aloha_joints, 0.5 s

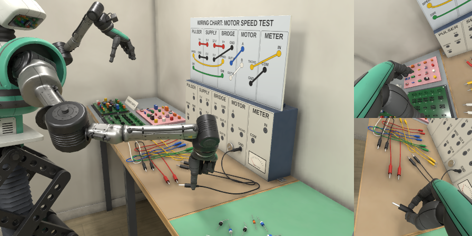R joints -26 65 45 66 102 -88 -76, 286 -640 61, -12 6 -99, 79 61 -6, 0, tips 15 36 125, 16 57 126, 7 45 63, -10 43 56, -22 42 51. L joints 91 9 -55 97 47 -115 65, 489 -39 353, 0 0 -100, -100 0 0, 96, tips 15 12 123, 21 -106 124, 4 -106 125, -13 -107 122, -28 -104 102. Torso joints 253. Base. Camera -292 -1152 510, 67 67 -31, 70 -71 -1
[1.597, 0.162, -0.958, 1.699, 0.828, -2.000, 1.133, 1.00, 0.015, 0.012, 0.123, 0.021, -0.106, 0.124, 0.004, -0.106, 0.125, -0.013, -0.107, 0.122, -0.028, -0.104, 0.102, -0.462, 1.134, 0.785, 1.143, 1.773, -1.543, -1.325, 0.00, 0.015, 0.036, 0.125, 0.016, 0.057, 0.126, 0.007, 0.045, 0.063, -0.010, 0.043, 0.056, -0.022, 0.042, 0.051, 0.253, 0.000, 0.000, 0.000]

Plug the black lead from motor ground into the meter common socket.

[1.595, 0.163, -0.959, 1.699, 0.827, -1.998, 1.133, 1.00, 0.015, 0.012, 0.123, 0.021, -0.106, 0.124, 0.004, -0.106, 0.125, -0.013, -0.107, 0.122, -0.028, -0.104, 0.102, -0.526, 1.093, 0.856, 1.289, 1.674, -1.373, -0.905, 0.00, 0.016, 0.048, 0.121, 0.018, 0.047, 0.123, 0.007, 0.045, 0.063, -0.010, 0.043, 0.056, -0.021, 0.042, 0.051, 0.253, 0.000, 0.000, 0.000]
